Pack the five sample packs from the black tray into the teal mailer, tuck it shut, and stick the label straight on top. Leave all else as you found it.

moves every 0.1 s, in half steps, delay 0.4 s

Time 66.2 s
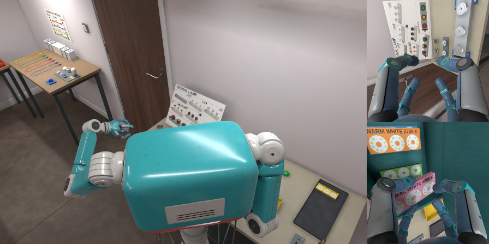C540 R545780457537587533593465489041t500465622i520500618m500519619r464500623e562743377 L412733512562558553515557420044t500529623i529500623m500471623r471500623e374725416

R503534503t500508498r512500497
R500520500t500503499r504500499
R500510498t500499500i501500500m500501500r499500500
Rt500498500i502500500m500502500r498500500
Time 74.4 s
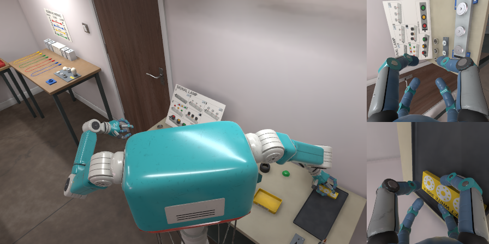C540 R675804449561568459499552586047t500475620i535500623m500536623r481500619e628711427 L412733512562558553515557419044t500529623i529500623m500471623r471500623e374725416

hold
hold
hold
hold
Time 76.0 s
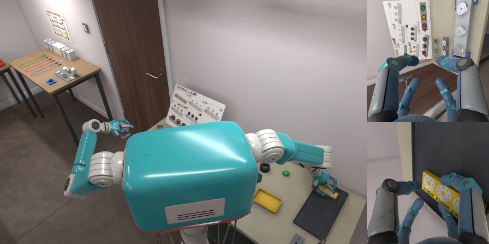C540 R675804449561568459499552586047t500475620i535500623m500536623r481500619e628711427 L412733512562558553515557419044t500529623i529500623m500471623r471500623e374725416

R454422488507480504500
R438422482507474504500e537400471
R423428479509466504500
R406438471511460505500
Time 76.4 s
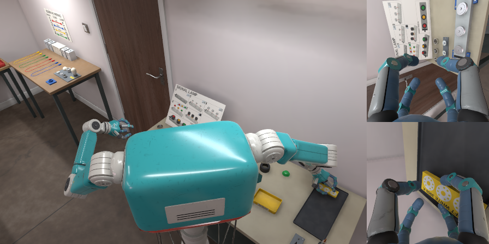C540 R674799449562568461497551586047t500475620i535500623m500536623r481500619e632705424 L412733512562558553515557419044t500529623i529500623m500471623r471500623e374725416

R393450457509452504500
R387468446504446501500
R385492435499444496500
R387512428494444490500
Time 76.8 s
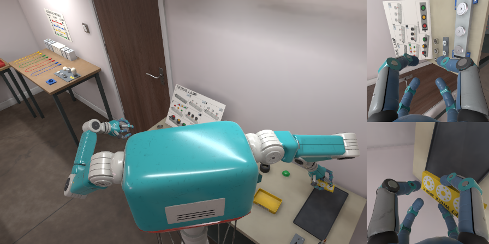C540 R664785446565571475482546587047t500475620i535500623m500536623r481500619e640684417 L412733512562558553515557420044t500529623i529500623m500471623r471500623e374725416

R396528425489446487500
R397536430487448485500
R384534449487448487500
R376524476488452491500
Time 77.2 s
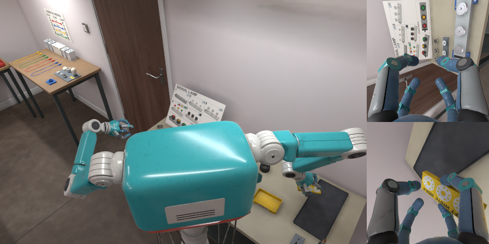C540 R638776434568573507447542574047t500475620i535500623m500536623r481500619e642679411 L412733512562558553515557419044t500529623i529500623m500471623r471500623e374725416

R373510508488460497500
R374500531489468504500e448582496
R379490547490472508500e442574477
R383484556490476508500e435570463
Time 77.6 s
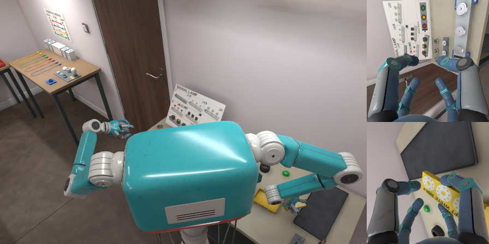C540 R614782420568568529428553545047t500475620i535500623m500536623r481500619e636702401 L412733511562558553515557419044t500529623i529500623m500471623r471500623e374725416

R389480563492480508500e424568464
R390478572493482511500e410568470
R393478574493484513500e401568476
R395478577493484513500e387564483
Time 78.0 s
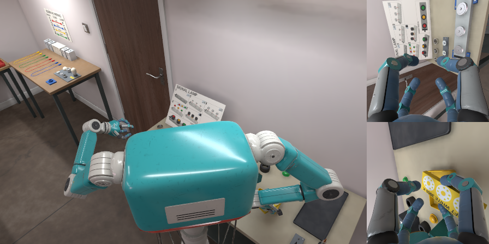C540 R586783426558571540419555520047t500475620i535500623m500536623r481500619e624720398 L412733512562558553515557419044t500529623i529500623m500471623r471500623e374726416

R396478579493484513500e375558490
R398482582493484513500e366546496
R399488584493484513500e361534506
R409496584495486513500e380524524
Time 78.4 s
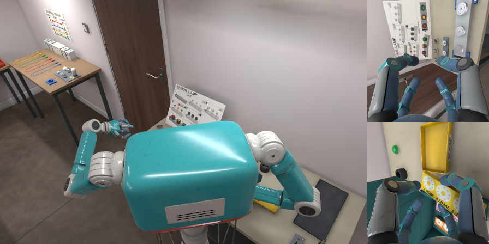C540 R562779440547578542413549506047t500475620i535500623m500536623r481500619e605735391 L412733512562558553515557419044t500529623i529500623m500471623r471500623e374725416

R436512576495488511500e425516543
R464524560496492507500
R486518534499496504500
R496504509
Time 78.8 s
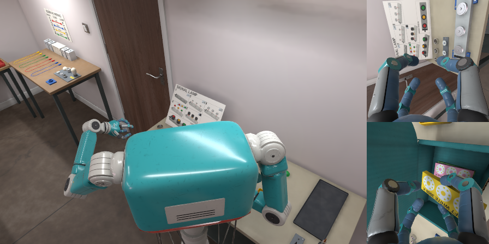C540 R540775458535584542409541494047t500475620i535500623m500536623r481500619e576746390 L412733512562558553515557420044t500529623i529500623m500471623r471500623e374725416

hold
hold
hold
hold
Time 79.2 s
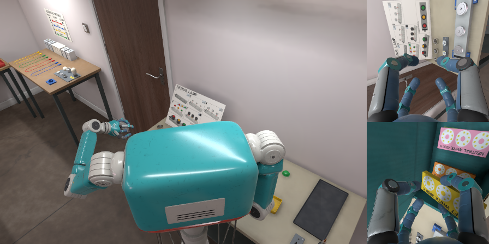C540 R530779471528587542408536487047t500475620i535500623m500536623r481500619e565748398 L412733512562558553515557419044t500529623i529500623m500471623r471500623e374726416

hold
hold
hold
R507528506500500502500
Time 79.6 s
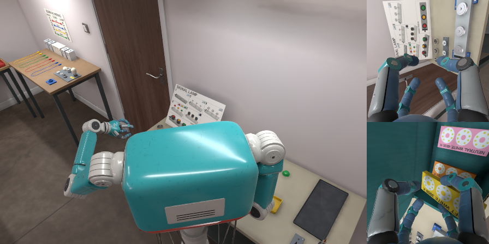C540 R530779471528587542408536487047t500475620i535500623m500536623r481500619e565748398 L412733512562558553515557419044t500529623i529500623m500471623r471500623e374726416

R512558511497500503500
R512562509
R508552508498500502500
R505540505
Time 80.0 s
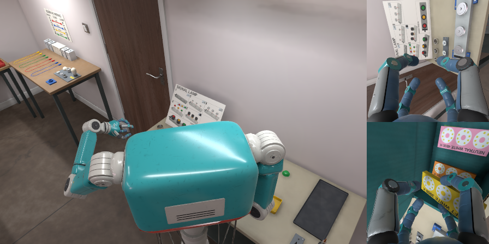C540 R529779471527587542407536487047t500475620i535500623m500536623r481500619e565748398 L412733512562558553515557419044t500529623i529500623m500471623r471500623e374726416

R502530500500500502500t500497501i488500497m500488497r496500501
R500526498500500502500t500499500i485500496m500485496r498500500
R500524498m500484496r499500500
R500514500t500498500i489500497m500488497r497500501
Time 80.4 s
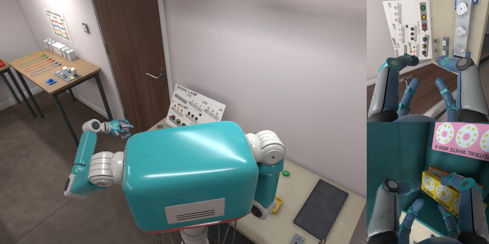C540 R532793473526588540407534486047t500475620i535500623m500536623r481500619e568748398 L412733512562558553515557419044t500529623i529500623m500471623r471500623e374726416

Rt500493502i496500499m500495499r490500503
Rt500490503i501500501m500501501r485500504
Rt500491503i501500501
Rt500495501
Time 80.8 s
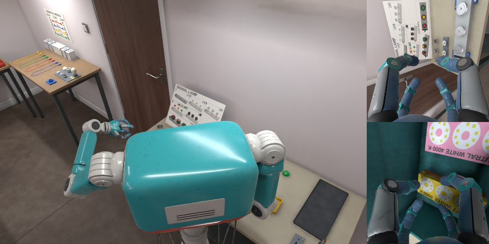C540 R532799473526588540407533486048t500474620i535500623m500536623r479500619e568748399 L412733512562558553515557419044t500529623i529500623m500471623r471500623e374726416

hold
Rm500499499
Ri498500499r499500500
hold
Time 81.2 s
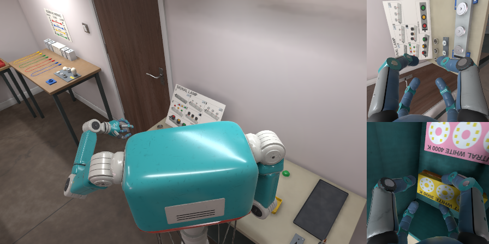C540 R532799473526588540407533486061t500464623i538500624m500538624r465500623e568748399 L412733512562558553515557419044t500529623i529500623m500471623r471500623e374726416

Rm500498499
Rm500498500
Rt500498500i500500499m500499500r498500500
Rm500501500
R500496500t500496500i503500500m500503500r495500500
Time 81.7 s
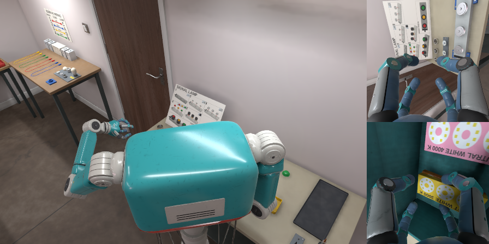C540 R532799473526588540407533486062t500463623i538500623m500538623r463500623e568748399 L412733512562558553515557419044t500529623i529500623m500471623r471500623e374726416

R502482502i504500500m500503500r496500500
R502462502t500496500i505500501m500504500r496500500
R495440497502500500500i503500500
R484426488506502501500t500499500i500500501m500501500r499500500
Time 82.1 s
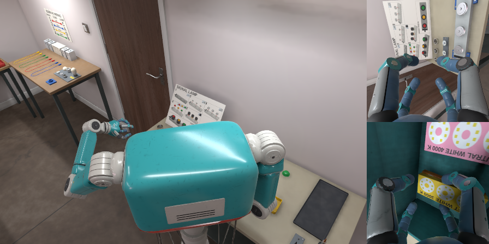C540 R532799473526588540407533486063t500462623i538500622m500538623r462500623e568748399 L412733512562558553515557419044t500529623i529500623m500471623r471500623e374726416

R472428486510512512500t500501500i499500500m500499500
R463434490513522525500t500503500i497500500m500497500r502500500
R456444494514530536500t500504499i495500499m500494499r506500499
R456448496517534543500t500503500i497500500m500497500r503500500
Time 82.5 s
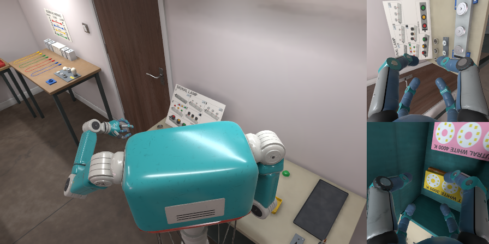C540 R531791474525588540407533486071t500458623i543500623m500542623r458500623e568748399 L412733512562558553515557419044t500529623i529500623m500471623r471500623e374726416

R456450496519534545500t500503500i496500500m500496500r504500500
R454450496516534547500t500507499i490500499m500491499r509500499
R452450495516536547500t500502500i497500500m500497500r503500500
R455454498517532543500i501500500m500501500r499500500e484492478
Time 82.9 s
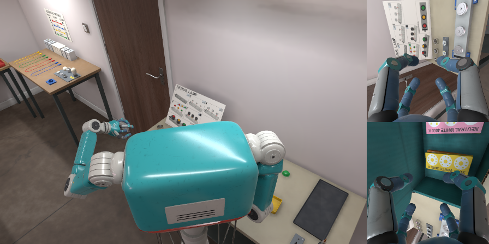C540 R524777471516588544401517502067t500460623i540500623m500540623r460500623e562747394 L412733512562558553515557419044t500529623i529500623m500471623r471500623e374726416

R474470498511520525500t500498501e505498495
R492490498504506509500
R500498500
hold
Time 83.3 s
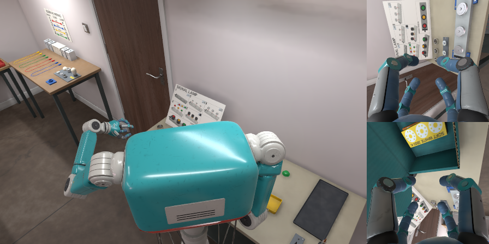C540 R514767471499585553406481528054t500466622i533500622m500533622r467500622e553745385 L412733512562558553515557419044t500529623i529500623m500471623r471500623e374726416

B500500499
B500500493
B499500480
B497500464
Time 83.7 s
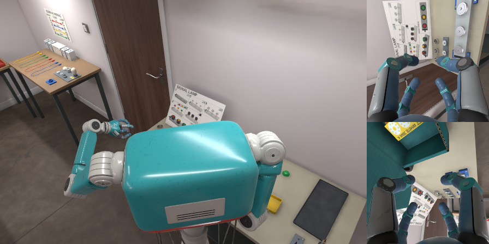C540 R510763471493582557412468535060t500464623i536500623m500536623r463500623e554745385 L412733512562558553515557419044t500529623i529500623m500471623r471500623e374725416

L502496498 B496499450
R502498498 B496498440
L503498503 B496497431
R502498500500502500500 L502498502502502500500 B496497424
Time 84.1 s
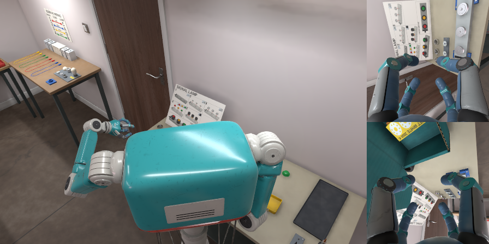C540 R511763470495582557412468537060t500464623i537500623m500536623r463500623e554745383 L414733513563558551514557419044t500529623i529500623m500471623r471500623e375725418

L500498500 B496495421
L500498498500500500500 B495493423
B495492425
B496490430
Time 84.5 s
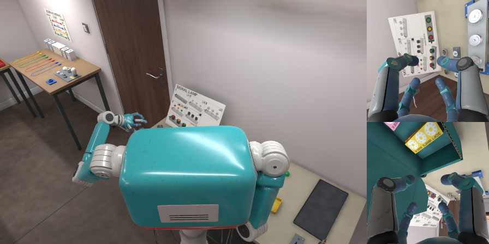C540 R523763465503582558419468550060t500464623i537500623m500536623r463500623e551745373 L433733523571558541501557418044t500529623i529500623m500471623r471500623e379725435

B496489441
B495488455
B496486469
L496498499 B496485483
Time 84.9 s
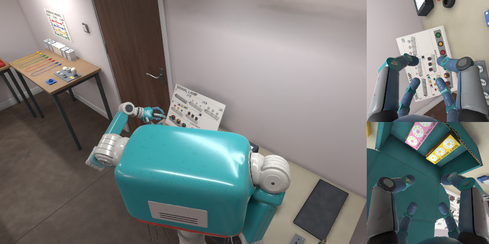C540 R535763456516582555432468566060t500464623i537500623m500536623r463500623e543745360 L460733531578557525483558420044t500529623i529500623m500471623r471500623e389725457

B489484491
R498498502500498500500 L496498499 B476485485
R496496491 L494492488 B461487461
B450489443
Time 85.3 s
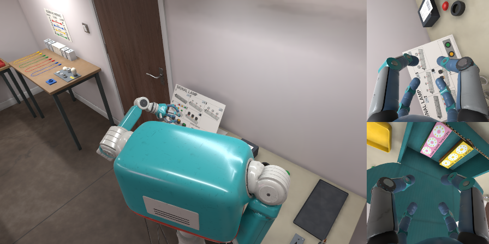C540 R543763450523582553441468574060t500464623i537500623m500536623r463500623e538745354 L478733534581557515473558423044t500529623i529500623m500471623r471500623e398725470

L501494494 B443490435
R502498502500502500500 B441491432
B444491432
B452491437
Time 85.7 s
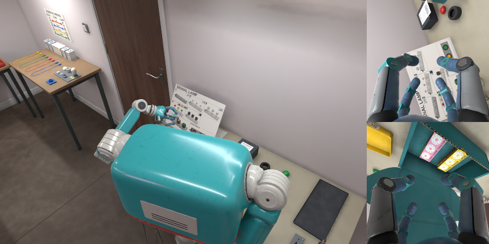C540 R540764443523582553441469574060t500464623i537500623m500536623r463500623e535745346 L475734527581558514473557423044t500529623i529500623m500471623r471500623e394725462

B465490446
B480490458
L505502507
hold
